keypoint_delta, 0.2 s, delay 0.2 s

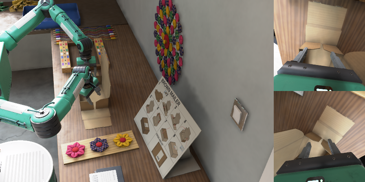R -199 1046 1317, 22 94 25, -54 33 -78, 60. L -272 1079 1578, 1 100 -5, 98 0 22, 82. Base. Camera 1963, 2 60 80, 100 -3 0

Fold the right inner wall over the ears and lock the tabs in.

R521524435495527445445495487 L500512500504500502496499499 B500500500
